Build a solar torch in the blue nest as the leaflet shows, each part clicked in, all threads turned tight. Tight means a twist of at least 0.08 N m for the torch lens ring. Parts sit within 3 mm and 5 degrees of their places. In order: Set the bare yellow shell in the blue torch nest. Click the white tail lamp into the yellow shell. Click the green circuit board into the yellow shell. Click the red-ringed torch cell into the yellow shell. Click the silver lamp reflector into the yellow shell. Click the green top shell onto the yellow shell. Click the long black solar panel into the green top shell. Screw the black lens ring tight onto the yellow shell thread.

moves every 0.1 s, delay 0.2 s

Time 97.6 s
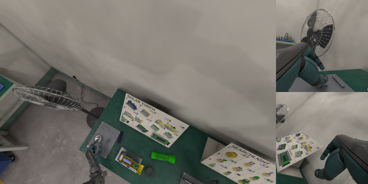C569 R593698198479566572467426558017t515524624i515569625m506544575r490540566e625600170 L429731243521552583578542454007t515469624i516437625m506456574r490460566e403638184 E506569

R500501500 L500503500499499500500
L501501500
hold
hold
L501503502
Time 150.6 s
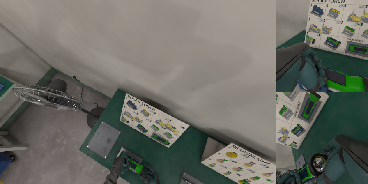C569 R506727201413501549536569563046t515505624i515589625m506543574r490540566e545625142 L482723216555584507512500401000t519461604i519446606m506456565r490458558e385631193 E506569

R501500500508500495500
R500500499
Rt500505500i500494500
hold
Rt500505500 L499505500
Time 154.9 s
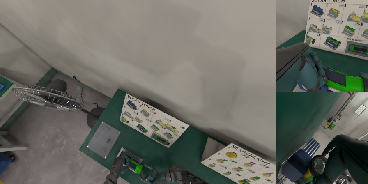C569 R506728201413501549454532417043t515506624i515584626m506545563r490542556e596635179 L482723216555584506512500401000t519461604i520447605m506456565r490458558e385631192 E506569

R499500501548501474500m500500506r500499506e495484455
R499499501547501475500t500501500m500500506r500499505
R499500501543500477500t500502500r500499504
R500500501540500478500
R501501502538501478500m500500501r500500501
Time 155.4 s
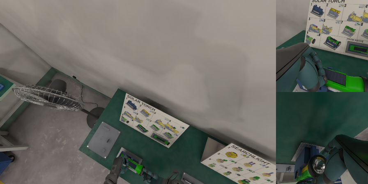C569 R505728202413500549482593469048t515503624i515589626m506544571r490540563e594629161 L482723216555584506512500401000t519461604i520447605m506456565r490458558e385631193 E506569

R502501500538501478500
R502501499538501479500
R500501499538501480500e433503503
R498500499538501480500e460513517
R499499501539501479500e484521526
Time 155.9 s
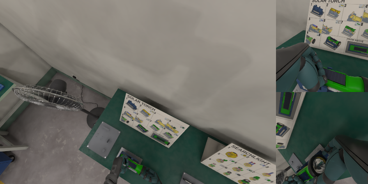C569 R506728202412501548520591536046t515505624i515589626m506544574r490540566e555623139 L482723216555584506512500401000t519461604i519447605m506456565r490458558e385631193 E506569

R500499502540501478500e499529536
R501500501530500483500
R502500501515500491500
R500500499
Rt500502500
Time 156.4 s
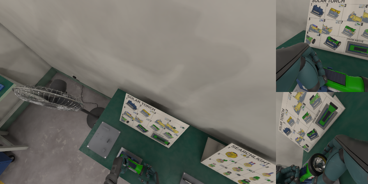C569 R506728202413500549546539580046t515505624i515589626m506544574r490540566e545633152 L482723216555584506512500401000t519461604i520447605m506456565r490458558e386631192 E506569

Rt500505500i500496500
Rt500505500
Rt500505500i500496500
Rt500505500i500496500
Rt500499500i500496500
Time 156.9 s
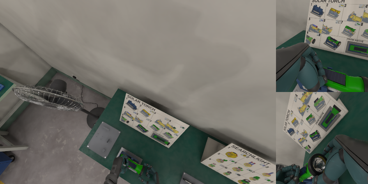C569 R506728202413501549546535582041t515508624i515586626m506544574r490540566e545634153 L482723216555584506512500401000t519461604i520447605m506456565r490458558e385631193 E506569

Rt500499500i500496500
Rt500502500i500499500
Rt501505500i501496500m500500498r500500499
Rm500500497r500500497
Rm500500497
R500500500495500502500t500508500i500493500m500500497r500500497
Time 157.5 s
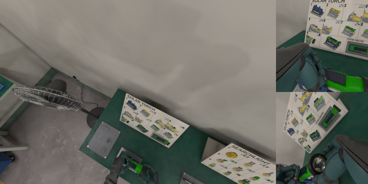C569 R506728202413501549546535582038t515510624i515582626m506544572r490540565e545634153 L482723216555584506512500401000t519461604i520447605m506456565r490458558e385631193 E506569

R500500500481500510500t501512499i501488499m500500497r500500497e511485476
R500500499468500518500t501513499m500500497
R500500499460500522500t501514499m500500497r500500497
R500500500456500524500t501513499m500500497r500501497e554483482
R500499501454501525500m500500497
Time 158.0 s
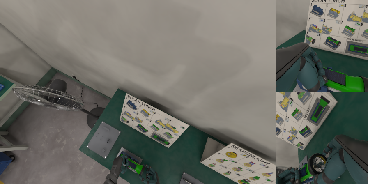C569 R506728201413500548534572560037t515510624i516580626m506544568r490540560e553626142 L482723216555584506512500401000t519461604i520447605m506456565r490458558e386631193 E506569

R499499501455501525500m500500497r500501498
R499500501458500523500e583511551
R500500500461499521500
R501501500463499520500m500501499r500501499e554512569
R500501500463500520500
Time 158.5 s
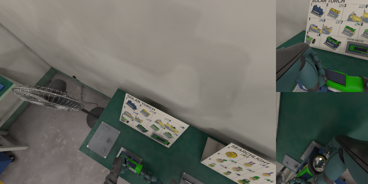C569 R505727201413500549498600496036t515511624i516581626m506544564r490541557e585626150 L482723216555584507512500401000t519460604i519447605m506456565r490458558e385631193 E506569

R501502500463500520500
R502502500462499521500
R501502501459499523500e497512541
R501502501456499524500e483515520
R501502501454499525500t504515499i500491499r499501499e469520506
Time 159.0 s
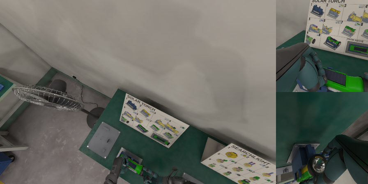C569 R505727201413500550464569437038t514509624i516579626m506545563r490542556e603632183 L482723216555584507512500401000t519461604i520447605m506456565r490458558e385631192 E506569

R501501501462499521500e466519501
R501501500479499512500t507515499
hold
hold
R501501499t505512500i501494500
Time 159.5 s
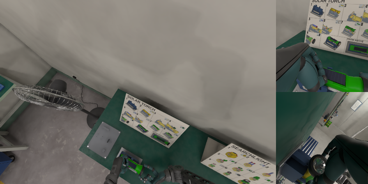C569 R505727202413501549451508413038t513509624i514579625m506545563r489543555e592639188 L482723216555584506512500401000t519461604i520447605m506456565r490458558e386631192 E506569

R501501499503500498500t501505500i500498500e501499492
R501501498519500490500t499499500i500501500e510491475
R501502498536500480500t499497500i500503500
R501501499546500475500t499496500i500505500
R501500502548500474500t500495500i500509500m500499505r500498504
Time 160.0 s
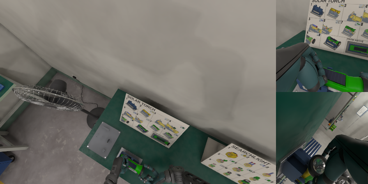C569 R505727201413501549453527416041t513506624i514580626m506545563r489543555e593638184 L482723216555584506512500401000t519461603i520447605m506456565r490458558e386631192 E506569

R500500502548501475500t502496500i501507500m500500506r500499505
R499500503548501475500t502500500m500500506r501499505
R499501502544500476500t502503500m500500506r501499506 L498504499
R500501502540500477500m500499505
R502502502538501478500r500499504e426485445
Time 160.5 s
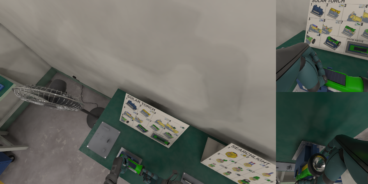C569 R505727201413499549483594471050t515502624i515589626m506544569r490542561e595629161 L482723216555584506512500401000t519460603i520447605m506456565r490458558e385631193 E506569

R502502500538501479500t500501500m500500502
R502502499538501479500 L498505500
R501501498538501479500r500500501
R500500498538501479500e448508511
R499500500539501479500e476519522
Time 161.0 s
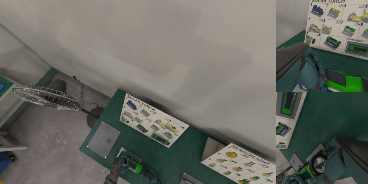C569 R506728202412500548521590538047t515504624i515589626m506544574r490541565e558623139 L482723216555583506512500401000t519460603i520447605m506456565r490458558e386631193 E506569

R500500501541501478500e496529533
R500500501536501480500e503529536
R501500500520500487500 L499504500
hold
R500500499
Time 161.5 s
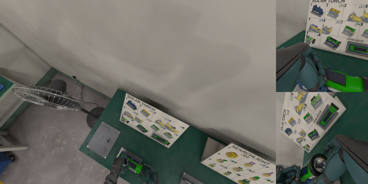C569 R506727202413500550546537581047t515504624i515589626m506544574r490541566e545632151 L482723216555583506512500401000t519460603i520447605m506456565r490458558e385631192 E506569

Rt500506500i500496500
R500500500500500500500
Ri500496500
Rt500505500i500496500
Ri500496500
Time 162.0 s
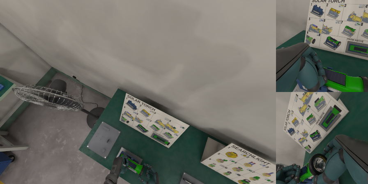C569 R506727202413501549546535582040t515509624i515585626m506544574r490541566e545634152 L482723216555584506512500401000t519460603i520447605m506456565r490458558e385631192 E506569

Rt500499500i500501500
Rt500503500i500497500m500500499r500500499
Rt500508500i500492500m500500497r500500497
Rt501512499i501488499
R500500500488500506500m500500497r500500497
R500500500472500515500t501512499i501488499m500500497r500500497
R500500499461500521500t501513499m500500497e528474466
R500500500457501524500m500500497r500500497
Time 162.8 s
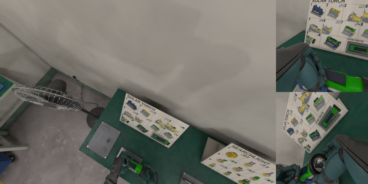C569 R506727202413501549545541579037t515511624i515582625m506544571r490541563e546632150 L482723216555584506512500401000t519461603i520447605m506456565r490458558e385631192 E506569

R500499500455501525500t500513499m500500497e567490494
R499499500455501525500m500500497r500501497
R500499499463501520500
R500500498480500510500t501511499m500500497r500501498
R500501498493500503500 L498505499
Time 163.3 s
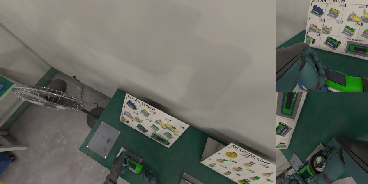C569 R505727202413500549514596524036t515512624i515583625m506544566r490541559e573624143 L482723216555584506512500401000t519460603i520447605m506456565r490458558e385631193 E506569

Rm500501498r500501498
hold
R500500499496500502500
R500499499486500508500
R500499499478499512500e536507535
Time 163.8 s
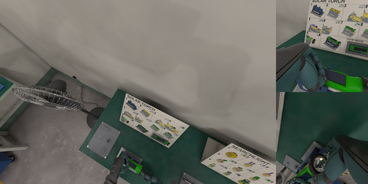C569 R505727201413501549505600506037t516512624i515583626m506545563r490543556e583625148 L482723216555583507512500401000t519460603i520447605m506456565r490458558e385631192 E506569

R500499499475499514500 L499504500
R500500499475500514500e528507542
R501500499475500514500e521506539
R500500498474500514500t498512499e514506534
R501500498474500514500e509506528
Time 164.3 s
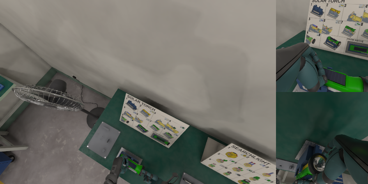C569 R505727202413500549484595472037t516512624i515583626m506545563r490543556e597628164 L482723216555584506512500401000t519460603i520447605m506456565r490458558e385631192 E506569

R501500498474500513500e503506521
R500499498474499514500e497507516
R500499498477499513500t502512499
R500499498484500509500 L498505499
R500499498489500506500e495504502
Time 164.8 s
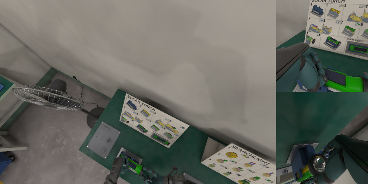C569 R505727202413501550463566435037t514512624i516583626m506545563r490543556e601632177 L482723216555584506512500401000t519460603i520447605m506456565r490458558e385631192 E506569

R500500499504500498500t506513499e501499497 L498505499
hold
hold
hold
hold
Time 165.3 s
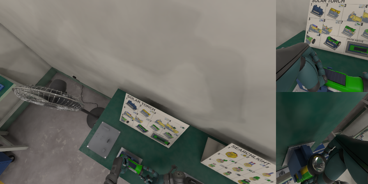C569 R505726201413501549461558429037t515511624i515581625m506545563r490543556e600633179 L482723216555583507512500401000t519460603i520447604m506456565r490458558e385631192 E506569

R501502501497500501500
R501501501494500503500
R501501501492501504500e495503499
R501501501492501504500
hold
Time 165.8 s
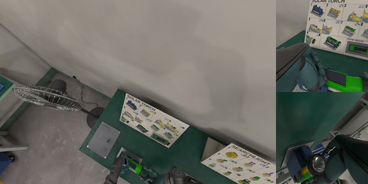C569 R505726201413501548459553425037t513511624i515581625m506545563r490543556e600633180 L482723216555583507512500401000t519460603i520447604m506456565r490458558e385631192 E506569

Rt507513499i500492499
hold
Rt509513499
L498504499i500500502
R501501501505501497500 L498500500t498503502i499496502m500500502r500500502
R501501501510501494500 L498495500500499500500t498510504i498489503m500502504r500501505
R501501502508500495500 L497489499502498499500t498514502i497484502m500502508r500502507
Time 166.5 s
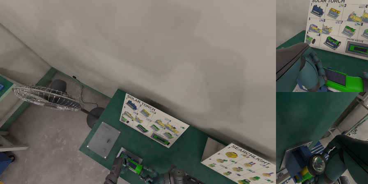C569 R505726201413501549458548423037t512511624i515581625m506545563r490543556e599634180 L482723216555584507512500401000t519460604i520447605m506456565r490458558e385631192 E506569

L493483497505497499500t499513502i498487501m500500506r500502506
R500501503501501500500 L483476491511493500500m500499505
R499501502501501500500t502510500i500493500 L473470486518488501500t500503500r500500502
Rt500503500i500498500 L468468482523485502500
Rt500499500i500501500 L466469482525483502500
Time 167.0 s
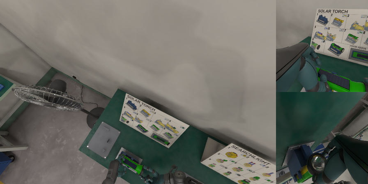C569 R506726201413501549460557428036t517511624i514581625m506545563r490543556e600632178 L476714214554582520520511403017t517475607i517431607m506457573r490460565e382628190 E506569

Rt500497500i500503500 L467473482524484503500
R500501502t501495500i501505500 L470477484522485504500
R503501500t501491500i501510500m500499505r500498505 L479484489516489504500e511502489
R507500497t500493500i501507500m500498507r500497506 L487491493510493503500
R511500494t499496500m500498508r500497507
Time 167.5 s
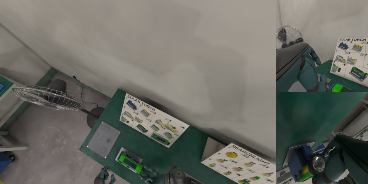C569 R506726202413501549460557428043t516507624i514586625m506545563r490543556e600633178 L459699208538567563542548423017t517476606i517430607m506456574r490460566e384624178 E506569

R513499493t499500500m500500506r500500506 L498500499
R514494491m500501504 L500500500500499500500
R515488490
R519478486r500500501
R522471482m500500501
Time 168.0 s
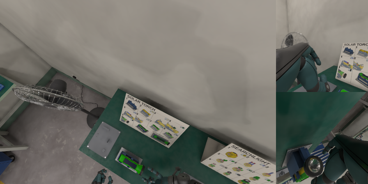C569 R512725198413501549460557428050t515502624i515591625m506543573r490540565e603630176 L457698207534564569545553428017t517476606i517430607m506456574r490460566e386625177 E506569

R525469479
R524472479
R519480484
R512490489
R506497495
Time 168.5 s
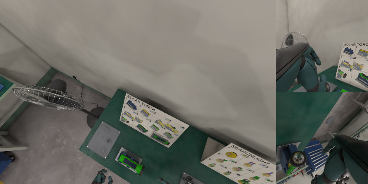C569 R523710188413501549461557428050t515502624i515591625m506544574r490540566e615616171 L457698207534564569545553428017t517476606i517430607m506456574r490460566e386625177 E506569

hold
hold
hold
hold
hold
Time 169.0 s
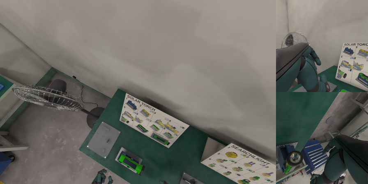C569 R526709186413501549460557428050t515502624i515591625m506544574r490540566e617613170 L457698207534564569545553428017t517476606i517430607m506456574r490460566e387625177 E506569

hold
hold
hold
hold
hold
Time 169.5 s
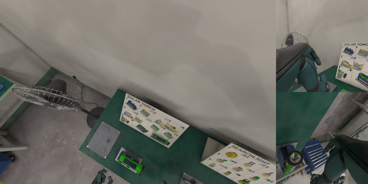C569 R526709186413501549460557428050t515502624i515591625m506544574r490540566e617613170 L457698207534564569545553428017t517476606i517430607m506456574r490460566e387625177 E506569

done
